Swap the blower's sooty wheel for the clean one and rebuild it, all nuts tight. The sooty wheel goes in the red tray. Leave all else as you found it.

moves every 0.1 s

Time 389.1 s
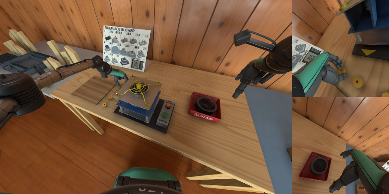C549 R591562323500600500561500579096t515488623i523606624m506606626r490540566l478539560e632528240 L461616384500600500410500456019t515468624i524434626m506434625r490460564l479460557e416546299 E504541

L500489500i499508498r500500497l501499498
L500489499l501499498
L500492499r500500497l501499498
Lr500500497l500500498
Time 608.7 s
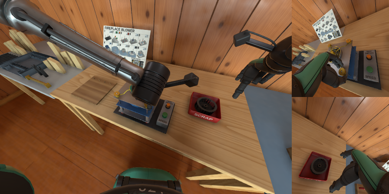C549 R591562323500600500562500579096t515488623i523606624m506606626r490540566l478539560e632527240 L505578315502600500533500406033t516477624i524430625m507429625r490459566l478461559e433492294 E504541

L500500499498444501500
L500500499499444501500
L500501498499445500500e534511507
L500501498499461500500
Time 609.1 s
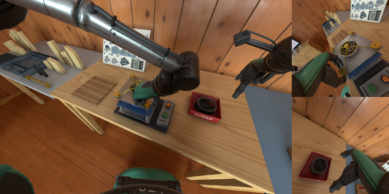C549 R591562323500600500561500579096t515488623i523606624m506606626r490540566l478539560e632526240 L504578315501600501591500458033t516477624i524430625m507429625r490459566l478461559e450494298 E504541

L500500498498483501500
L500499499
L500499499499499500500
L500500499
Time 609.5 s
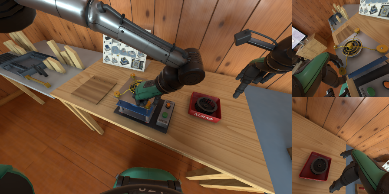C549 R591561323500600500561500579096t515488623i523606624m506606626r490540566l478539560e632527240 L505578314500600500594500465033t516477624i524430625m507429625r490459566l478461559e453495298 E504541

L500500500500500500500t499499500m500501500
L500500500t499495500i500504500m500505500
L499500499
L499500499500501500500t500495500i500504500m500505500
Lt500496500i500504500m500505500
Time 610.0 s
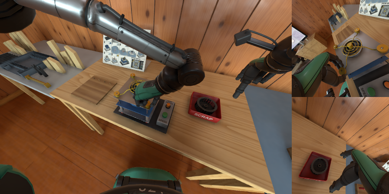C549 R591562323500600500561500579096t515488623i523606624m506606626r490540566l478539560e632527240 L504578314500600500594500465024t515473624i524433625m507434625r490459566l478461559e452495298 E504541

L500500500500501500500t500496500i500504500m500505500
L500500500500502500500t500501500i500504500m500505500
L500499500500507500500t501495499i500501500m499502499
L500499500500514500500t501488497i499504499m499504498r500500498l501500498
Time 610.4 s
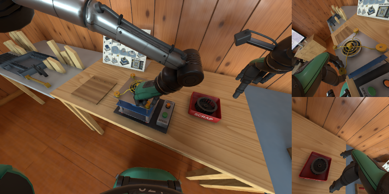C549 R591562323500600500561500579096t515488623i523606624m506606626r490540566l478539560e632527240 L504578314500600500592500460021t515472625i524436626m507437626r490459566l478461559e452494298 E504541

L500500500500528500500t502481494i499507497m499507496r500500497
L500500500501544500500l501500497e476490494
L500499500501553500500t501483495i499509498m500508497r500500497
L500499500501555500500i498509498r500500497l501500498
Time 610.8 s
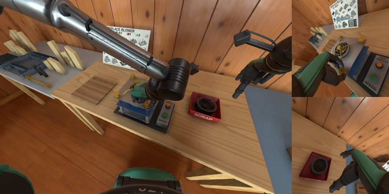C549 R591562323500600500561500579096t515488623i523606624m506606626r490540566l478539560e632527240 L504578314500600500554500416018t516469624i524436625m506438625r490459563l479461557e442492296 E504541

L500499500500555500500t500484495l501500498e450501489
L500499500500555501500r500500497l500500498
L500499500501555501500e445511484
L500499500501555500500r500499497l500500498
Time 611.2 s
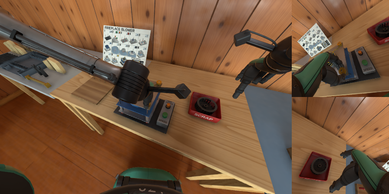C549 R591562323500600500561500579096t515488623i523606624m506606626r490540566l478539560e632527240 L504578314499600499475499403018t515470624i524436625m506438625r490460559l479461554e420494291 E504541

L499499500501550500500e458514482
L499500500500543500500e474504484
L500499500500539500500i499510497r500499498l500499499
L500499500500536500500
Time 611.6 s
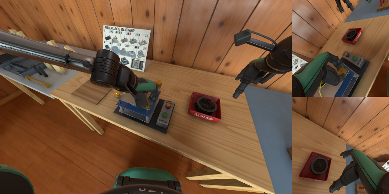C549 R591562323500600500561500579096t515488623i523606624m506606626r490540566l478539560e632527240 L504578314499600500419499441018t515469624i524436625m506438625r490459557l479460552e407498284 E504541

L500499500500534500500e486523503
L500499500500533500500t500484495r499499499l500499499
L500500500500536500500t500486496i498508498m500507497
L500500500500540500500t500485496m500508497l500499499
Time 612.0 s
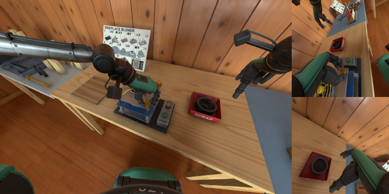C549 R591562323500600500561500579096t515488623i523606624m506606626r490540566l478539560e632527240 L504578314500600500402500481018t515469624i524436625m506438625r490458556l478459551e403509287 E504541

L500500500500542500500t500484495i498509497
L500500500500547501500e519522521
L500500500501553501500e532514525
L500501499500556500500
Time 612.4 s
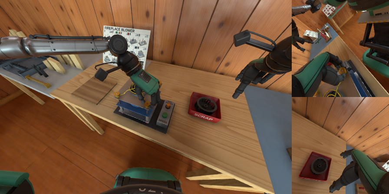C549 R591562323500600500561500579096t515488623i523606624m506606626r490540566l478539560e632527240 L504578314500600500411500546018t515469624i524436625m505437625r490457556l478458551e411519296 E504541

L500501499500556500500e542509523
L500500499501555501500
L500500499501555502500e547502516
L500501499501555502500
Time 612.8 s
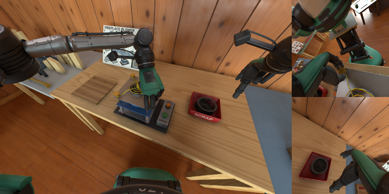C549 R591562323500600500562500579096t515488623i523606624m506606626r490540566l478539560e632526240 L504578314501600500474500596018t514470624i524436625m505438625r490457556l478458551e430522305 E504541

L500501499501553501500e541497508
L499500499501535501500
L499500499
L499500499501503501500
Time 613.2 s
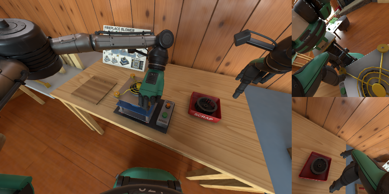C549 R591562323500600500561500579096t515488623i523606624m506606626r490540566l478539560e632527240 L504578314501600499534501594018t515470624i524437625m506439625r490457556l478458551e440521307 E504541

hold
hold
L499500499501499501500t500486496i499506498m500505498
Lt500495499i500502499m500502499
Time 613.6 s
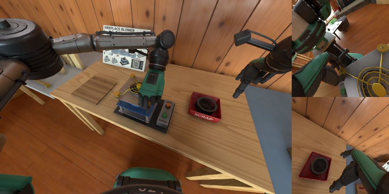C549 R591562323500600500561500579096t515488623i523606624m506606626r490540566l478539560e632527240 L504578314500600499535501594018t514471624i524437625m505439625r490457556l478458551e441521307 E504541

L499500499501498500500t500501500i500499500m500499500
L499500499501496500500t500501500
L499500500501491500500t500501500i500498500m500498500
L500501500501482500500t500501500i500497500m500497500
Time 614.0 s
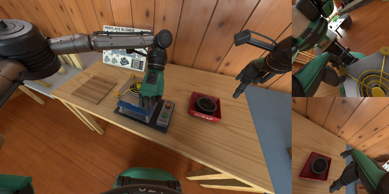C549 R591562323500600500561500579096t515488623i523606624m506606626r490540566l478539560e632527240 L504578314500600500525500597023t514473625i524435625m505437625r490457556l478458551e439521307 E504541

L500501500500466500500t500504500i500494500m500493500r500500501l500500501e477500496
L499500501500453500500t501505499m500493500r500501504l501501504
L498499501500446499500l500501503e455497487
L499499500500444499500t501501500m501498500r500502506l501502505
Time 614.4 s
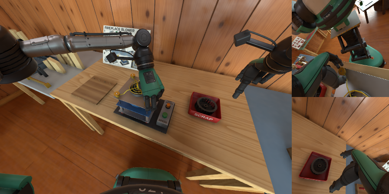C549 R591562323500600500561500579096t515488623i523606624m506606626r490540566l478539560e632527240 L504578314499600500457500590033t515478624i524430625m505430625r490458559l478459554e426521304 E504541

L499499500500444499500r500500504l500500503e454494479
L499499500500444498500r500500504l500500503
L499499500500444498500r500500502l500500502e461485473
L500499500500446498500r500500502
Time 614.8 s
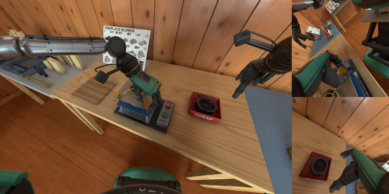C549 R591562323500600500561500579096t515488623i523606624m506606626r490540566l478539560e632527240 L504579314499600500404499529033t515478624i524429625m506430625r490459564l478460558e408518294 E504541

L500498500500452498500l501500501e480475477
L501498499500458499500r500500502l501500501e492466481
L501498499501462499500e503460484
L500499499501465499500r500501501
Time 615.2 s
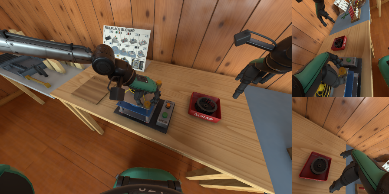C549 R591562323500600500561500579096t515488623i523606624m506606626r490540566l478539560e632527240 L504578314500600500405500468033t515478624i524429625m506430625r490459566l479460559e404504286 E504541

L500499499500467500500l500501501e508478494
L500500499499468500500e504499503
L500500500500464500500
L500500501500457499500
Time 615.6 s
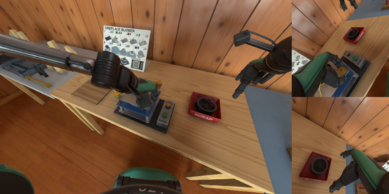C549 R591562323500600500561500579096t515488623i523606624m506606626r490540566l478539560e632527240 L504579314500600499434499425033t515478624i524429625m506430625r490460566l478461560e407500286 E504541

L501499500500453499500
L502499499500449500500
L502500499500446500500e555485519
L501501500500444500500
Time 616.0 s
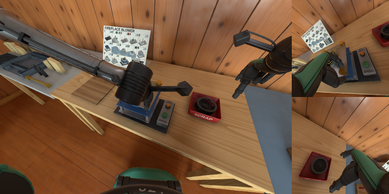C549 R591562323500600500562500579096t515488623i523606624m506606626r490540566l478539560e632527240 L504578314501600500495500400033t515478624i524429625m506430625r490460566l478461560e424495293 E504541

L500500500499444501500e557494513
L500500499499444501500
L500500499499444501500
L500501498498444500500e536510508
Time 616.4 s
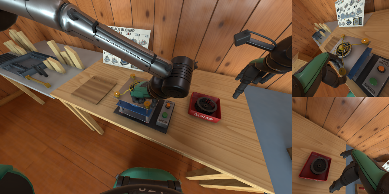C549 R591562323500600500562500579096t515488623i523606624m506606626r490540566l478539560e632527240 L504578314501600501577500436033t515478624i524429625m506430625r490460566l478461560e444495298 E504541

L500501498498453500500
L500500499499474501500
hold
hold
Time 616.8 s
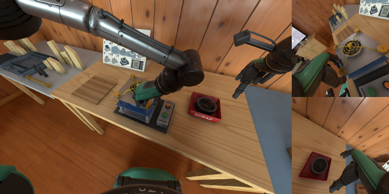C549 R591562323500600500561500579096t515488623i523606624m506606626r490540566l478539560e632527240 L504578314500600500594500465033t515478624i524429625m506430625r490460566l478461560e451498300 E504541

hold
hold
Lt500495500i500503500m500504500
Lm500505500
Lt500495500i500503500m500505500
